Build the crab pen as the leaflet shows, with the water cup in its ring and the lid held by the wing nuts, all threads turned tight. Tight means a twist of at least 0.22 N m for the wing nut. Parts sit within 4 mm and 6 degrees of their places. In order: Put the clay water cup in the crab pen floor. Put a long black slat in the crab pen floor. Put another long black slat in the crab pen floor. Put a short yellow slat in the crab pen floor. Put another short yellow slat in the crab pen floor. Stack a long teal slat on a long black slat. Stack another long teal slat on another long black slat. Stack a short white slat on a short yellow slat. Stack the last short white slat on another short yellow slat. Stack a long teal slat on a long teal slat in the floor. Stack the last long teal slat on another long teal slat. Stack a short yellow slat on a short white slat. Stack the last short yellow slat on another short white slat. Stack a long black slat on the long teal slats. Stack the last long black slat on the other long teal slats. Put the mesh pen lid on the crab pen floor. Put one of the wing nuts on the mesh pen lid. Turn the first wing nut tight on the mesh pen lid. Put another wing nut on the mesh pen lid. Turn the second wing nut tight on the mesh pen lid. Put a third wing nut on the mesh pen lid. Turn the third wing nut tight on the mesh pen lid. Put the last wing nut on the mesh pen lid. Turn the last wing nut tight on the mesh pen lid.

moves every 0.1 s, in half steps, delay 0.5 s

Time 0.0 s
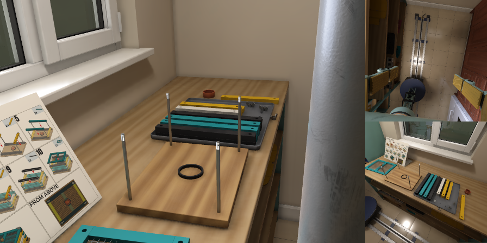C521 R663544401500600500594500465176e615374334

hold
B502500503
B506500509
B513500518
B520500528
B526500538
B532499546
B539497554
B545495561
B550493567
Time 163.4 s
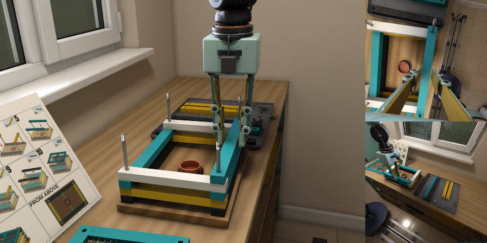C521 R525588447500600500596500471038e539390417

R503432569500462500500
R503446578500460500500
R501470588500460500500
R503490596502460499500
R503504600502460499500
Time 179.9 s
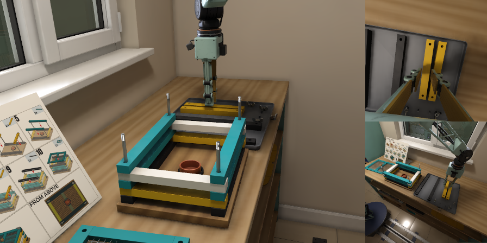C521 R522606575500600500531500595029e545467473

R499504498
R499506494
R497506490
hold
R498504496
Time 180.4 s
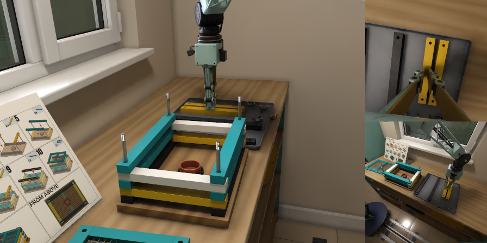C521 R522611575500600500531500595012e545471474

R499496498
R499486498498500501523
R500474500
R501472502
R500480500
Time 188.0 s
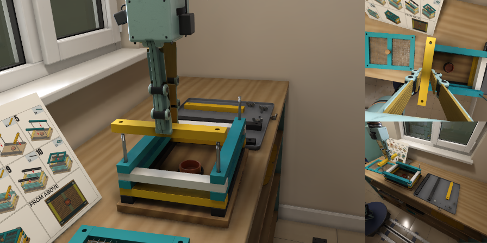C521 R488564417500600500529500596029e525373379

R503506501
R503510501
R502512499
R502512499502500499500
R502512499505500502500
R501510497508500502500
R501508497506500503500
R501510497502500504500
R502510499
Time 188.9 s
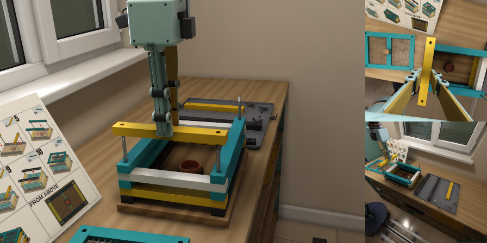C521 R489566417500600500529500596029e523375381

R500510500
R500508500
R500508500499500498500
R499508503495500496500
R499508503493500495500
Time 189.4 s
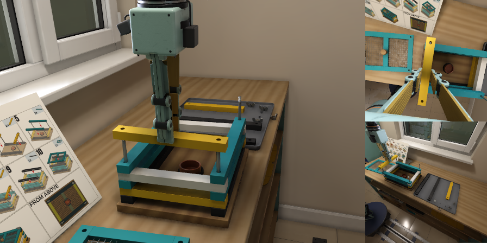C521 R489569416498600505529496596029e522375380

R499506503495500498500
R500500500
hold
hold
R500512500
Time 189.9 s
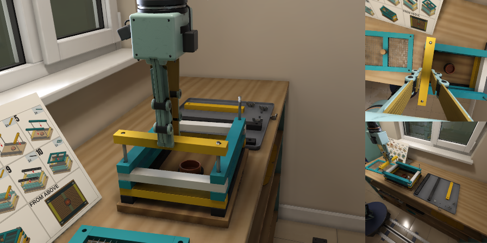C521 R489571416499600503529498596029e520377383

R500528500
R498544501
R500548500
R500538500
R502522499
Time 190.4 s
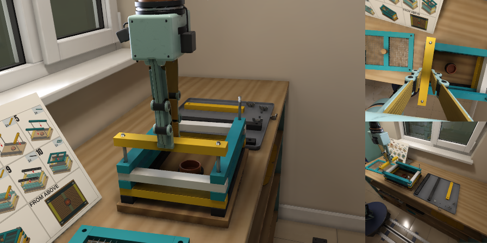C521 R489572417500600500529500596029e520378384

R502506499
R500502500500500500510
R500502500500500500509
hold
hold
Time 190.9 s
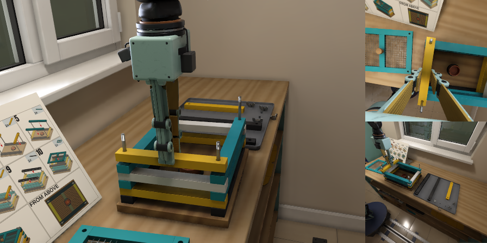C521 R488582417500600500529500596029e513385391

hold
hold
hold
hold
R500486500
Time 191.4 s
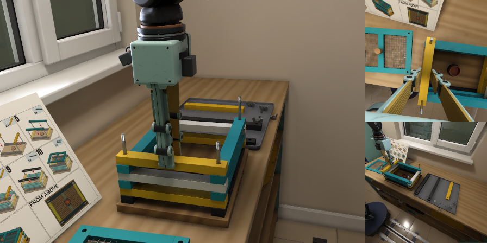C521 R489583417500600500529500596038e512385392

R500472504
R506470520
R510480540
R514492569
R519496592
R522502606
R524502609
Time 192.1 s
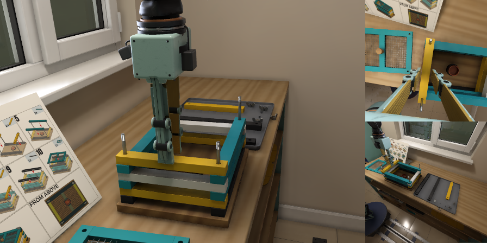C521 R489579417500600501529500596038e514383390

R525502611502502499500
R525504611
R525508611
R524510609
R525512611
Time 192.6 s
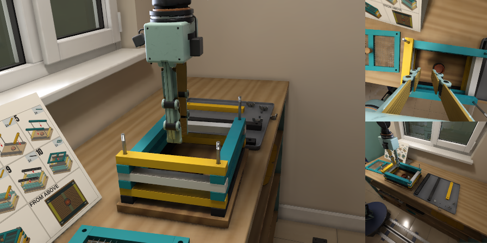C521 R493577439500600499529501596038e522385399

R525514611
R524516609506502499500
R523518608
R523522608
R524524609
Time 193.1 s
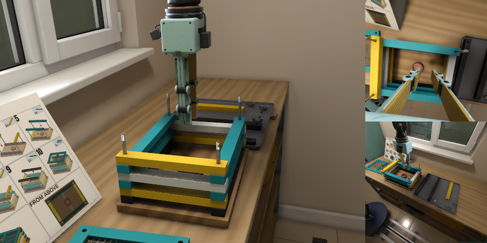C521 R500579468499600498530502595038e529392414

R524524609504502500500
R522522610
R522524610
R523526608
R523526608
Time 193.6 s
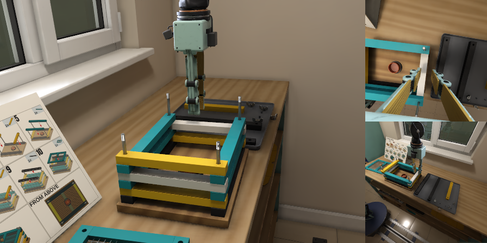C521 R506584496500600498531502595038e534404430

R523524608506502499500
R522524610
R522524610
R524526609
R521526609
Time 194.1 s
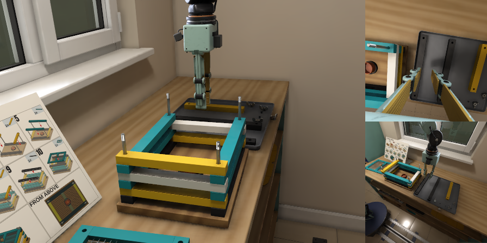C521 R513590528500600498532502595038e539423449

R521526609
R521526609504502500500
R520526607
R518524599
R514522578
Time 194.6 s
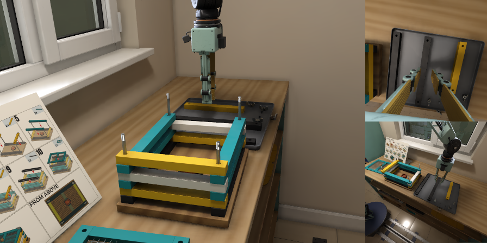C521 R520596556500600498532502595038e544445464

R508520554
R503518530
R499516512
R497510504
R498506501
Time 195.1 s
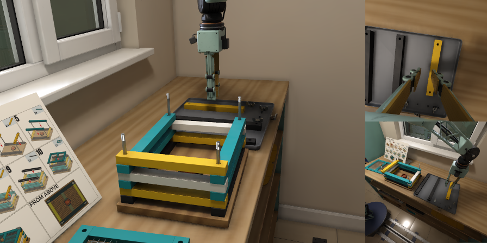C521 R525601581500600497533503594038e548476476

hold
hold
hold
hold
hold
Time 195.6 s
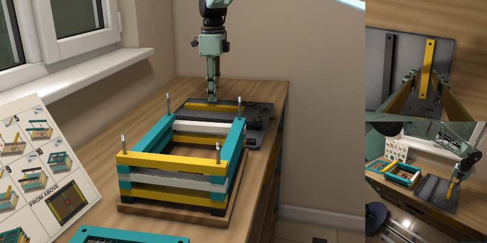C521 R526605585500600499533501594038e548481477

R498510501
R498520501502502499500
R498530501
R500528500
R500526500
R500520500
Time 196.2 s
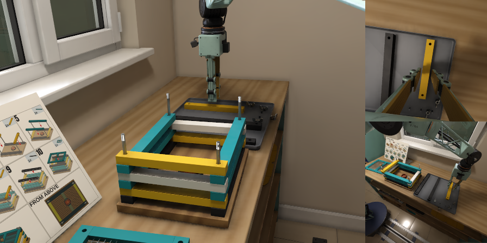C521 R526605585500600500533500594038e548481477

R500512500501500502500
hold
hold
hold
R500500500
